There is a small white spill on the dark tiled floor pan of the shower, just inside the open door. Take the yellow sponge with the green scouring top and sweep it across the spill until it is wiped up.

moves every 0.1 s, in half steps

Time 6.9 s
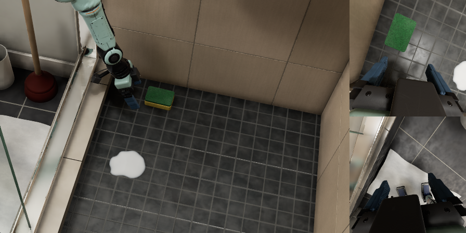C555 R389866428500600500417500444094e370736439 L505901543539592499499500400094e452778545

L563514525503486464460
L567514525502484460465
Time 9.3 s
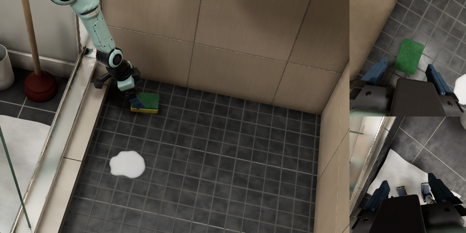C555 R389866428500600500417500444094e370736439 L506902545541591504510500400094e451780546

L478490501498524510500
hold
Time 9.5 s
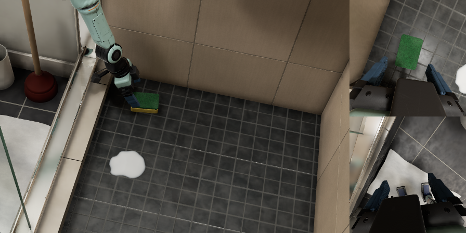C555 R389866428500600500417500444094e370736439 L503901545538592501501500400094e451778548

hold
hold
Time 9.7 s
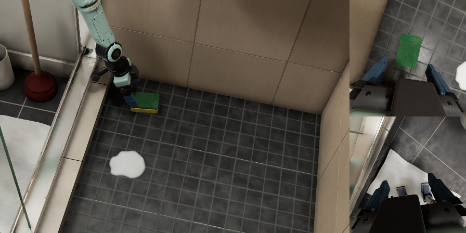C555 R389866428500600500417500444094e370736439 L503901545537593500499500400094e451778548

L500500500
L502504500
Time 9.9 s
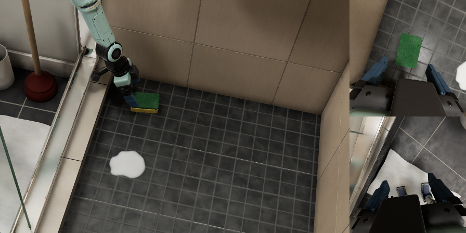C555 R389866428500600500417500444094e370736439 L503901545537593500499500400094e451778548

L516526503500498500500
L530552505500496500500
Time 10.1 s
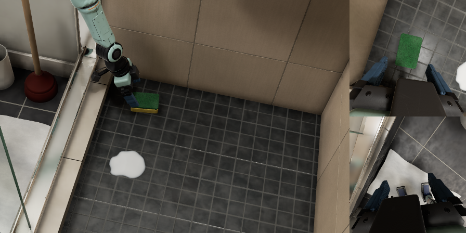C555 R389866428500600500417500444094e370736439 L504902545537593500500500400094e451779548

L536568503500496500500
L532568501
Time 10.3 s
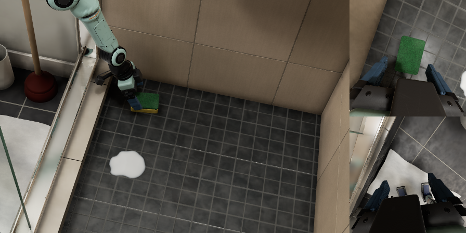C555 R389866428500600500417500444094e370736439 L507908546537593500501500400094e449787542

L524552499
L516536495
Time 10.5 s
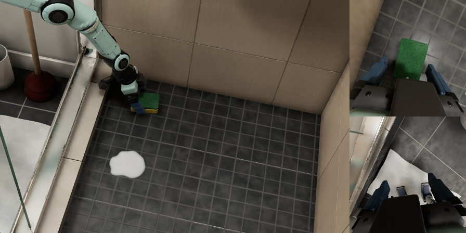C555 R389866428500600500417500444094e370736439 L509913546537593500501500400094e446796538

L510518496
L504508496
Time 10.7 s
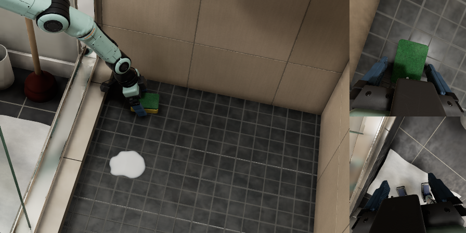C555 R389866428500600500417500444094e370736439 L510915545537593500501500400094e443801536

hold
L500500500500500500460
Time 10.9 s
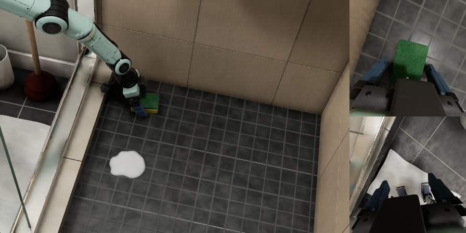C555 R389866428500600500417500444094e370736439 L510915545537593500501500400094e443802536

L500500500500500500460
L500500500500500500472
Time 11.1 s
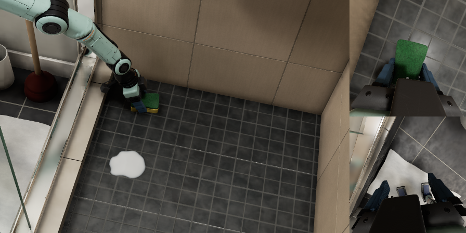C555 R389866428500600500417500444094e370736439 L510915545537593500501500400056e443802536

hold
hold
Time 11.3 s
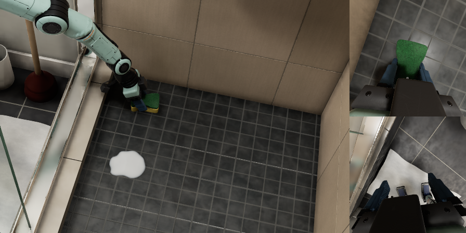C555 R389866428500600500417500444094e370736439 L510915545537593500501500400047e443802536

hold
L500474488
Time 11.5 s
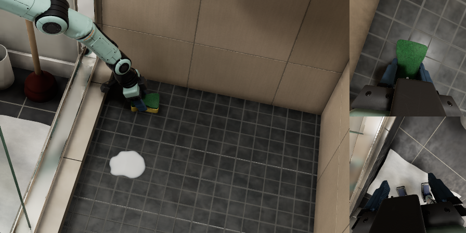C555 R389866428500600500417500444094e370736439 L510915545537593501501500400047e443802536

L499452468500502500500
L501444432500512500500
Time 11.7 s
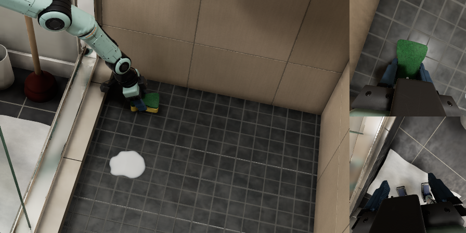C555 R389866428500600500417500444094e370736439 L510912543537593500501500400047e446796536

L498462400500522500500
L497486376500530500500
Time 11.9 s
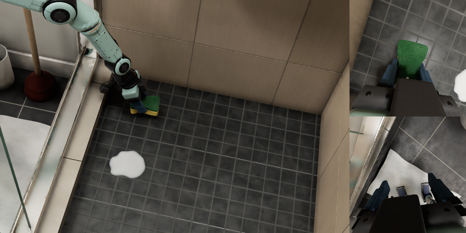C555 R389866428500600500417500444094e370736439 L510908536537593499496500400047e450789534

L497502366500534500500
L497516366500534500500
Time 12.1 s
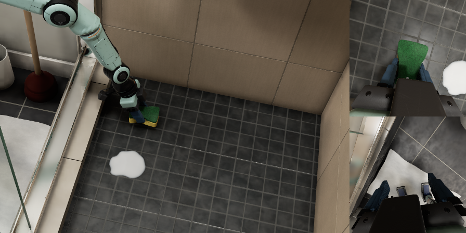C555 R389866428500600500417500444094e370736439 L510907524537593495486500401047e450788529

L497528376500530500500
L498524412500520500500
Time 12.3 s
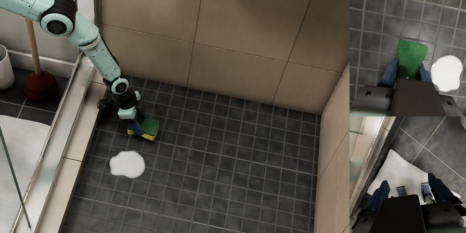C555 R389866428500600500417500444094e370736439 L509909513536593491477500403047e449791523

L498514454
hold
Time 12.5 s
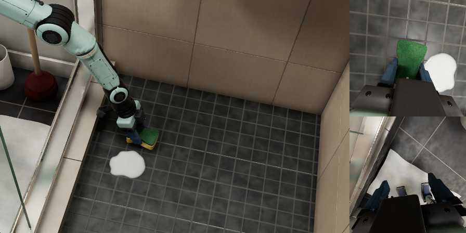C555 R389866428500600500417500444094e370736439 L509911508536593490473500404047e448794519

hold
hold
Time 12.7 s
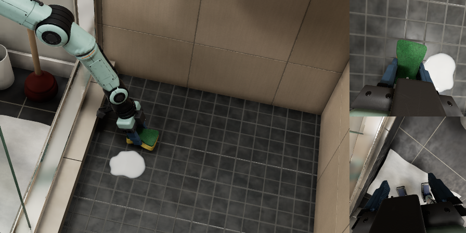C555 R389866428500600500417500444094e370736439 L509911507536593490473500404047e448794519

L498518492
L495530478
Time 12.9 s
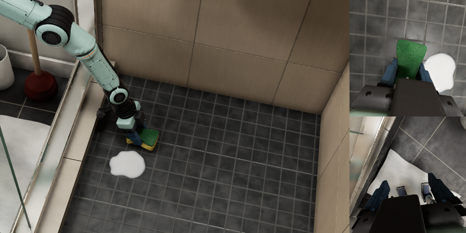C555 R389866428500600500417500444094e370736439 L509912508536593490473500404047e447794519

L492534452
L495520432
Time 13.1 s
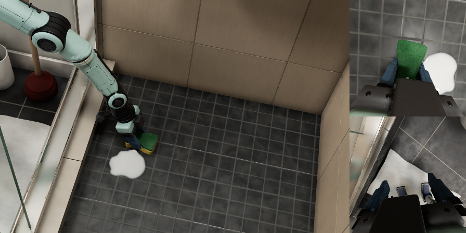C555 R389866428500600500417500444094e370736439 L509915505536593490473500404047e444799516

L493508414
L488506408
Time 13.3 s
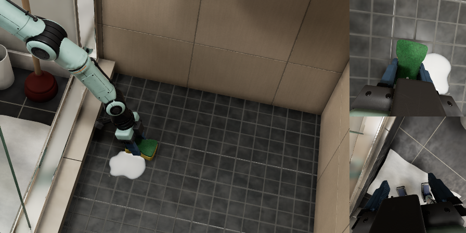C555 R389866428500600500417500444094e370736439 L508916498536593490473500404047e441802511

L480504407
L474504409
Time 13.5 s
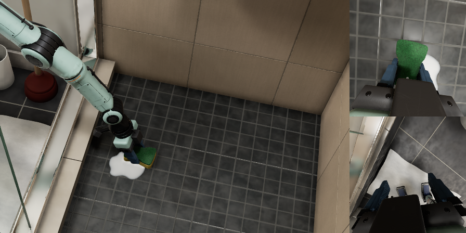C555 R389866428500600500417500444094e370736439 L507916490536593490473500404047e439804506

L468502409
L464504411
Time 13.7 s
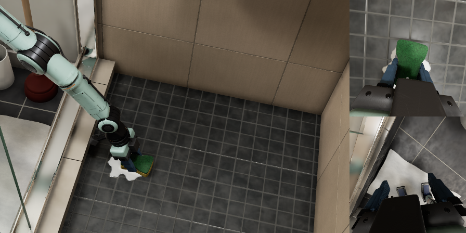C555 R389866428500600500417500444094e370736439 L505916483536593490473500404047e437804501

L459504416
L451504422
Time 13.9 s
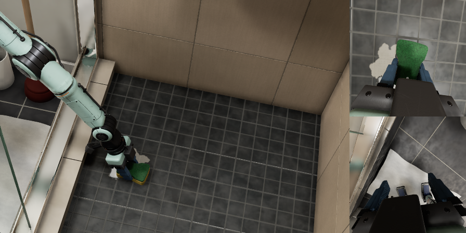C555 R389866428500600500417500444094e370736439 L502916475536593490473500404047e435804496

L438504440500500504500
L429504465502500508500
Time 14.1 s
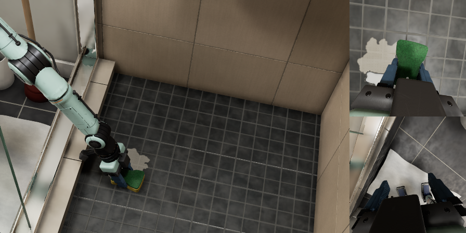C555 R389866428500600500417500444094e370736439 L497916469536593490472500404047e433802491

L436504511502500510500
L452506550502500510500
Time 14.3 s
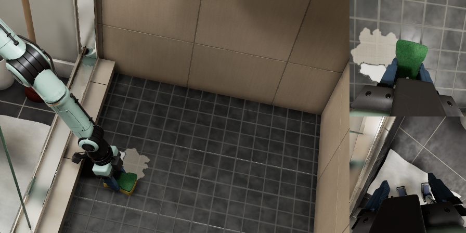C555 R389866428500600500417500444094e370736439 L492916468534593491472500404047e434797487

L477504579
L498504590
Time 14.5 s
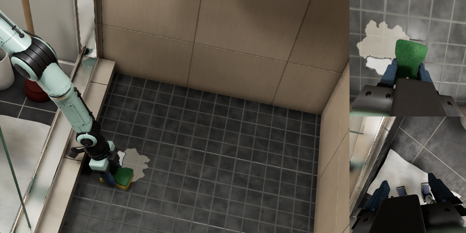C555 R389866428500600500417500444094e370736439 L489916474532594491473500404047e439793491

L514504594
L524504593
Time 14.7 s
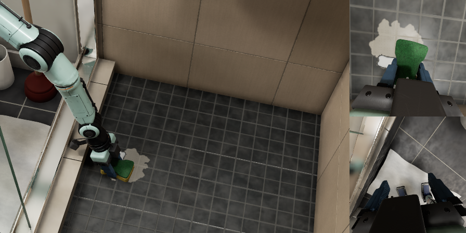C555 R389866428500600500417500444094e370736439 L490916481532594491473500404047e443792497

L530504593
L532502593
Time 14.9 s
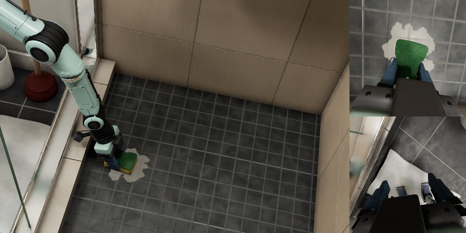C555 R389866428500600500417500444094e370736439 L492916488532594491472500404047e445792504

L540502590
L545500586
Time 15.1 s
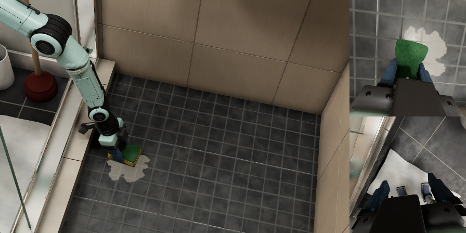C555 R389866428500600500417500444094e370736439 L495916496531595491473500404047e447792510

L549490580
L545474574
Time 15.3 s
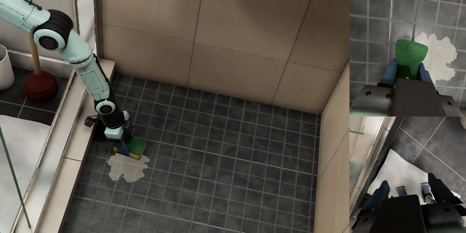C555 R389866428500600500417500444094e370736439 L500915502531595491472500404047e447794515

L535452569
L526434557
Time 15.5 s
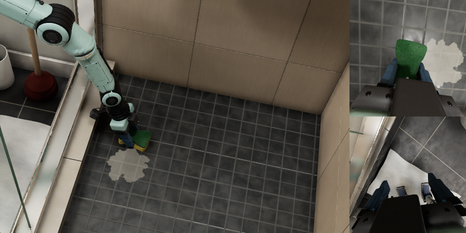C555 R389866428500600500417500444094e370736439 L503912509531595491473500404047e449791520

L516446537
L507468518
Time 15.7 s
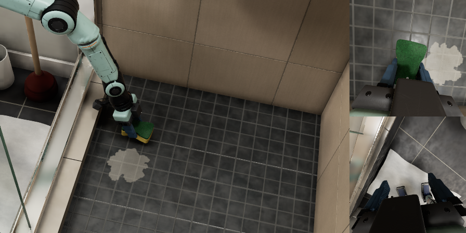C555 R389866428500600500417500444094e370736439 L505906513532594491473500404047e452785523

hold
hold
